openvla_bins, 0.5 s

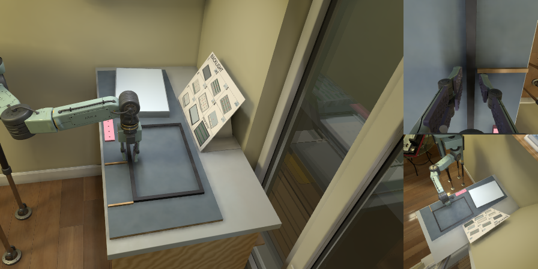R -281 82 1234, -13 77 63, -96 6 -28, 28. Base. Camera 913, 13 -77 -63

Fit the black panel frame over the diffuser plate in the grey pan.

127 130 132 128 128 128 60 128 128 128
